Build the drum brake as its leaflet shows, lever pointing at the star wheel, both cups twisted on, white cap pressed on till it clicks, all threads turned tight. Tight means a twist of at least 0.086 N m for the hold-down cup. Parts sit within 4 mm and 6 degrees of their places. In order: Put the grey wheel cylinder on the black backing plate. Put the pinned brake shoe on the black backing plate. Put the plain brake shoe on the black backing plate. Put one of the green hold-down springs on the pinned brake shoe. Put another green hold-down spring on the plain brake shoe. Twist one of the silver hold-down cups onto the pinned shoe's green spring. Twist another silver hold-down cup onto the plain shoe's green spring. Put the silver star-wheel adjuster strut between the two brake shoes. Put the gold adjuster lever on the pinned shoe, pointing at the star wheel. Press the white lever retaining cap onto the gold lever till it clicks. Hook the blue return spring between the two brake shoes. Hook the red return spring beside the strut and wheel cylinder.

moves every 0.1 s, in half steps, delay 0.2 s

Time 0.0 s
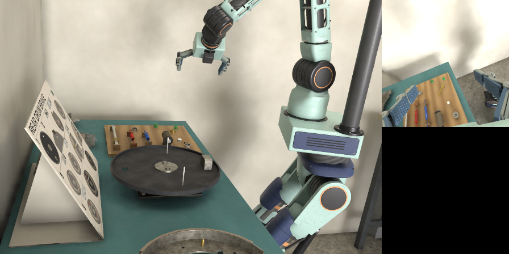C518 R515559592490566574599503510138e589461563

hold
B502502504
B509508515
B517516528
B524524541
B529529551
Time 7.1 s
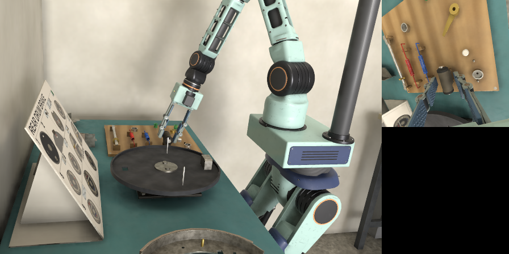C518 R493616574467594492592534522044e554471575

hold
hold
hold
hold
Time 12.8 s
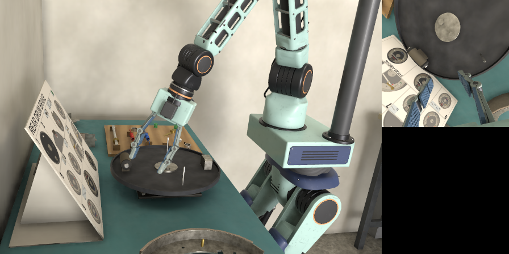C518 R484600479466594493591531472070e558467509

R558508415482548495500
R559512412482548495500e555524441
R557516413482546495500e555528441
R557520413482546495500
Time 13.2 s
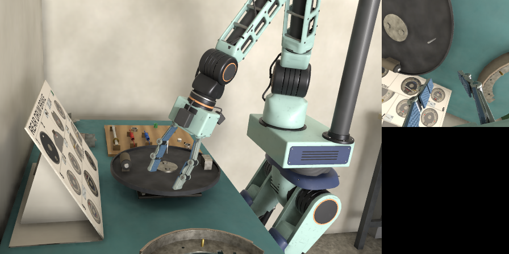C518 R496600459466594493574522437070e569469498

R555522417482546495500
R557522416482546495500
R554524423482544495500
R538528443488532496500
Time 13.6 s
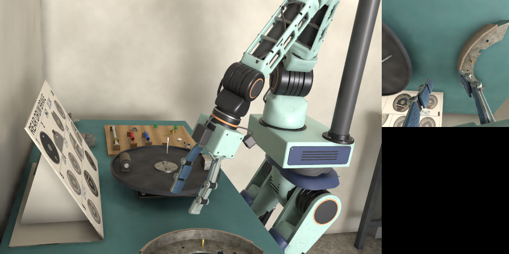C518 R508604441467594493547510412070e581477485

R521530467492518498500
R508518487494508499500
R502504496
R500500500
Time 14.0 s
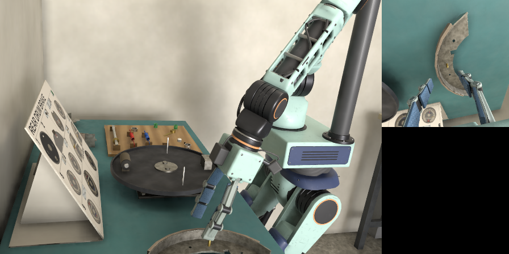C518 R517610428467594493524501403070e588485476

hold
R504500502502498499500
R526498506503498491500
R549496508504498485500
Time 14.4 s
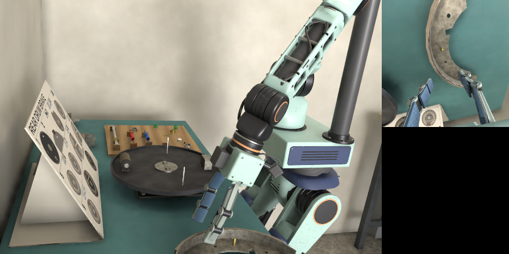C518 R517611427467594492523500403070e588485475

R556494511505496482500
R552496509506496484500
R531498506503498491500
hold
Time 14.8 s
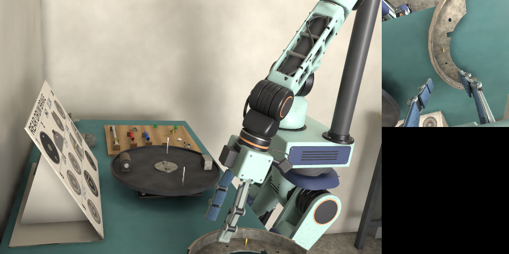C518 R526610429476597494525500403070e587482479

hold
hold
R518500502502502499500
R538500506502506499500
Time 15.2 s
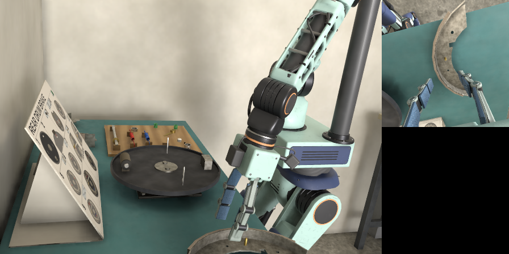C518 R530610430480598495526501403070e587481480

R543500507500506500500
R536500507500504500500
R522500504500502500500
R507500500500502500500
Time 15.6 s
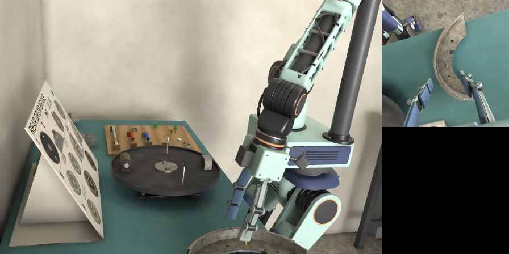C518 R536610431480598496523501403070e591480481

R500500500
hold
R500504500
R494518499e503512486
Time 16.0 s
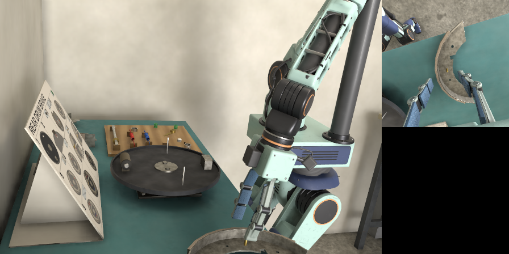C518 R539610431480598497521501402070e593480482

R492534498
R491538497
R492532498
R494528499
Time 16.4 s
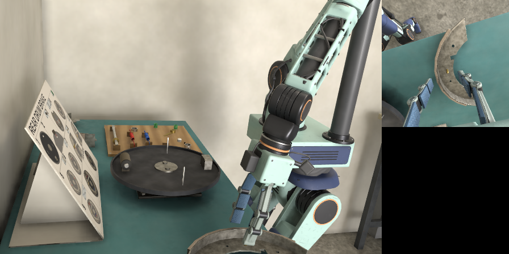C518 R538614431480598497521501402070e593482479

R494524499498500501500
R497514499
R500506500
R500500500
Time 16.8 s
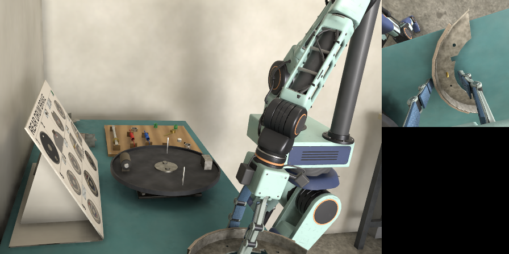C518 R536620431480598497521501402070e591486475

hold
R500500500500500500467
R500500500
hold
hold
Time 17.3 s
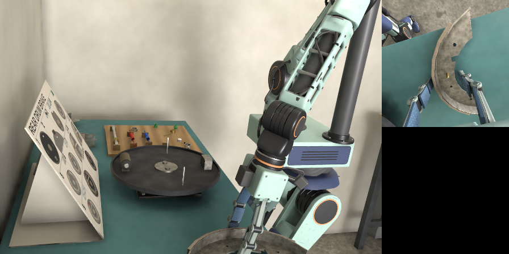C518 R536621431480598496521501402070e591486475

hold
hold
hold
hold
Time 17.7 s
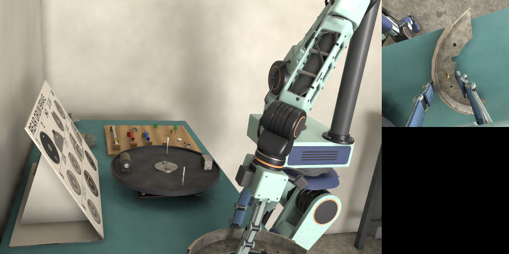C518 R536621431480598496521501402053e591486475

R494480506500488500500
R489460512500476500500
R482448520497460499500
R479446529498448501500
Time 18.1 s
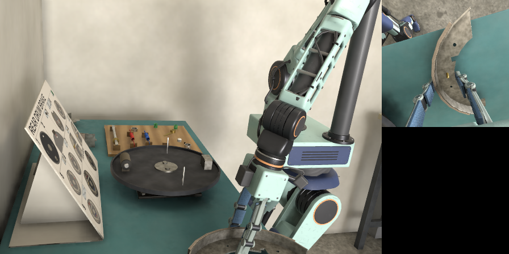C518 R536620431480598496525501403052e590485476

R475450531498442501500
R475456531500444500500
R475458531500444500500
R475456531500442500500
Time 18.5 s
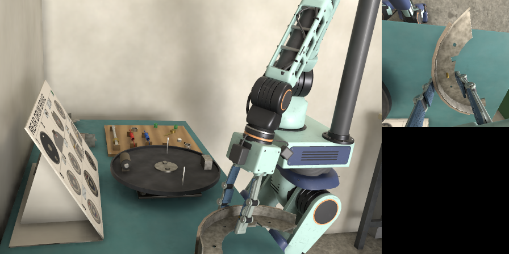C518 R532610437483598488559500420052e580474489

R476458533500442500500
R475462531500444500500
R475464531500442500500
R476466533500442500500
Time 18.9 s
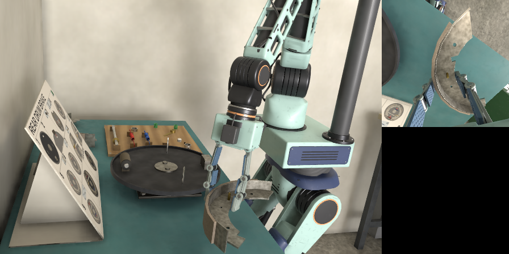C518 R526602443491598482589500454052e569467502

R476470533500444500500
R475474534500442500500
R474478532498442501500
R475480531498442501500
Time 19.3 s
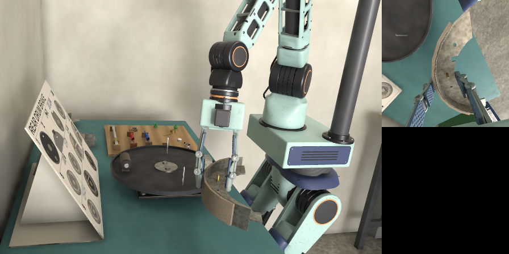C518 R521595450500598480600500497052e563465511

R478484532500442500500
R476488533500442500500
R475492534500444500500
R476494533500444500500e477508494
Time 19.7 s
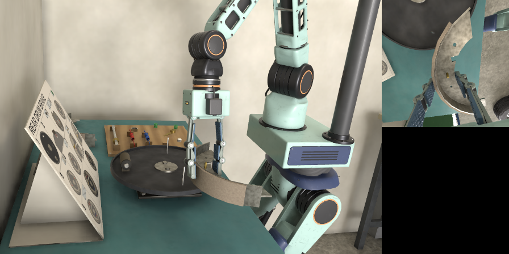C518 R516592457509598481591500542052e558465515

R476498533500442500500
R476500533501440502500
R475502534501442502500
R475502534500444500500
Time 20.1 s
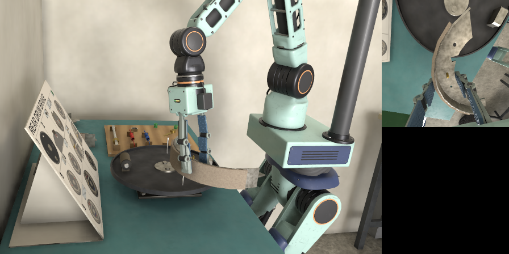C518 R511591464516598486568500574052e552467515

R475504534500442500500
R475504534500442500500
R477504535502444499500
R475504531500446500500
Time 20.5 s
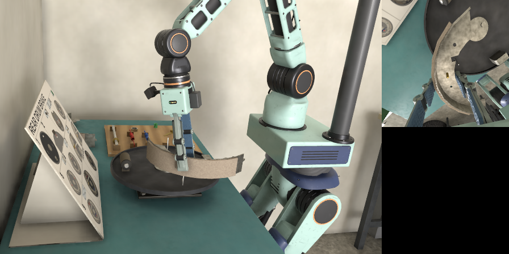C518 R506593471520598494528500596052e546469515

R482512524500458500500
R490518514500476500500
R497512507500490500500
hold
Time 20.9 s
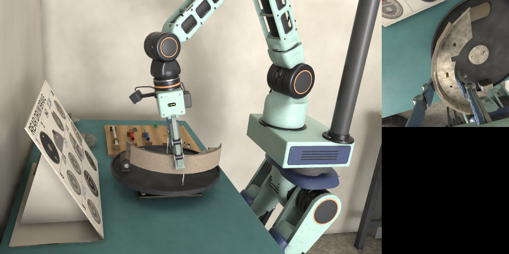C518 R500596478521598504482500598052e541472515

hold
R500494500503500501500
hold
hold
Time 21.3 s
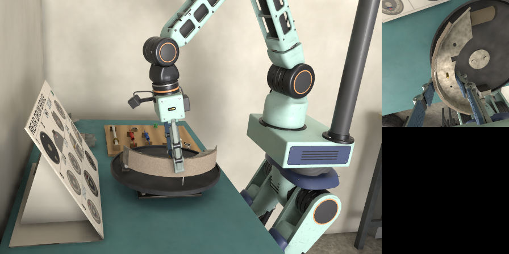C518 R500598479521598504477501597052e539473515

hold
hold
hold
R501494502
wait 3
R499498498
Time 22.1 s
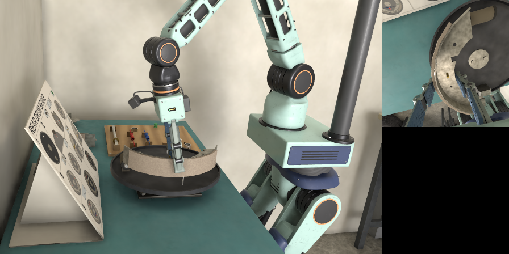C518 R500598479521598505477500597052e539473515

R501504497
R501504497
R500502500
R500502500
R501506502
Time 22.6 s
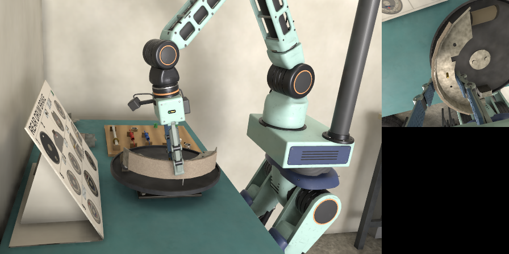C518 R500600479521598505477500597052e539473514

R500510500
R500512500
R500512500e495508489
R500514500e494510487
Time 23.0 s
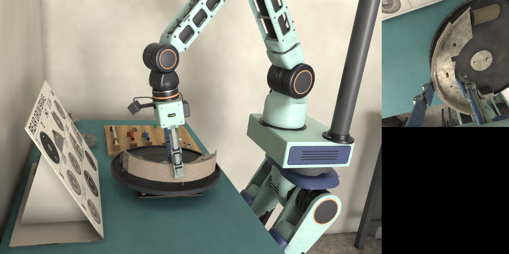C518 R500602479521598505477500597052e537474513

R500512500
R501510502
R501508502
R500506500
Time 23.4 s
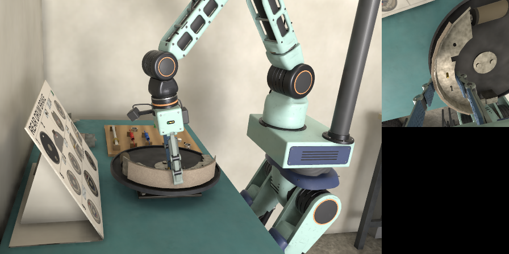C518 R500606479521598505477500597052e536476512

hold
R500498500
hold
hold
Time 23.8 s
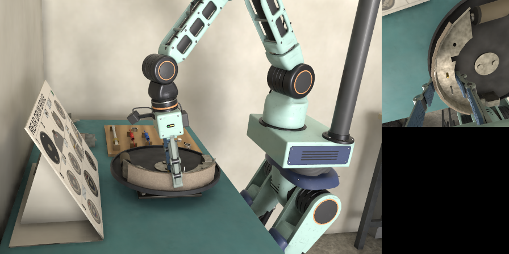C518 R500608479521598505477500597052e535477511

R500504500500500500510
hold
hold
hold
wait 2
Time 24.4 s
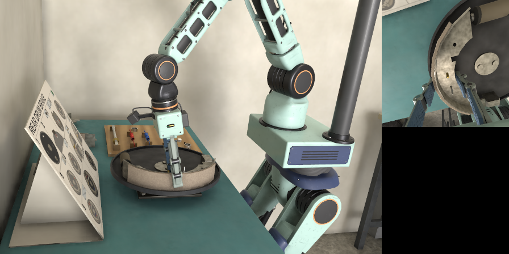C518 R500608479521598505477500597052e535477511

hold
R501500502
hold
hold
R497480499
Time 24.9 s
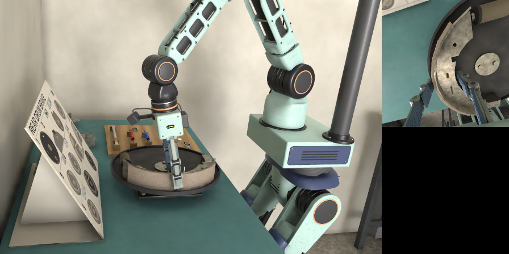C518 R500609479521598505477500597063e534477511

R492458498
R490446500
R485444506503502501507
R460462534508512504500
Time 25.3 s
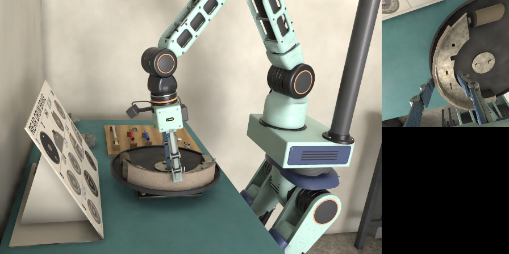C518 R499603479521598505477500597063e536475512

R433484565511522509500
R421498580511526512500
R420498581511526512500e485508506
R421498580512526514500
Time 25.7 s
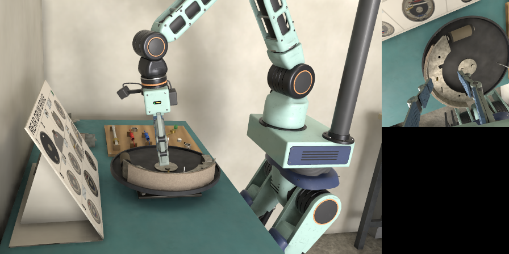C518 R488596488517598508488493599070e538473515

R420498578513526515500
R420500578511528517500
R420502578510528515500
R420502578508526516500
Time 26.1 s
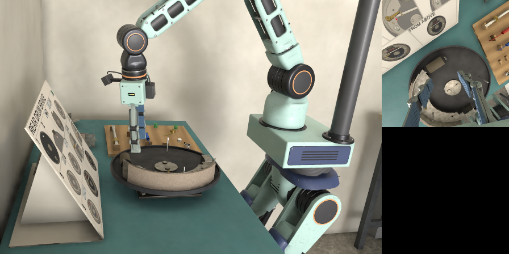C518 R471596506509599514510485598070e534476517

R421504580510526518500
R421506580510526518500e469524501
R422510577507526517500e467528501
R422512577507524517500
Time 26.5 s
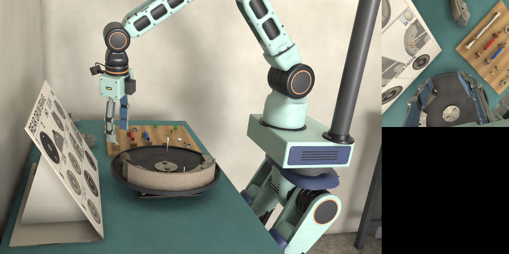C518 R453596523501598520532481593070e527480519

R423512579508524519500
R423514579506526520500
R422518577503526519500
R420520578503524519500
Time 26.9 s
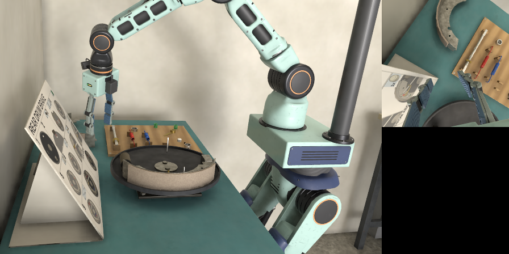C518 R436599541493597525552482584070e518487521

R422520577506524520500
R422520577505524521500
R422522574503524522500e458560516
R423522576502524521500
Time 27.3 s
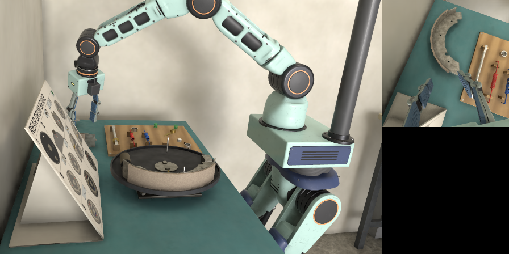C518 R419603558486594531569487571070e508498525

R426522572502522521500
R444526557501516516500
R465530534501510512500
R482520512
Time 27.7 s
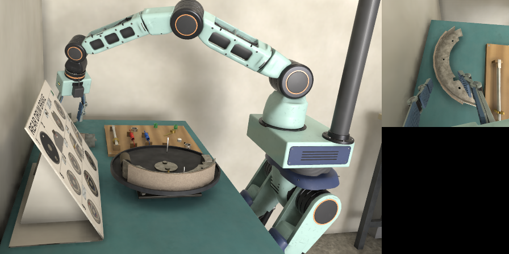C518 R403608574479591535582497558070e499512531

hold
R500498500501500502500
R502500499
hold
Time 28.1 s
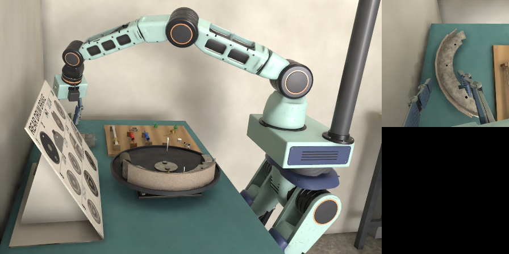C518 R400611577477590536583499555070e496519534

hold
hold
R495516511
R491532518
R489536519
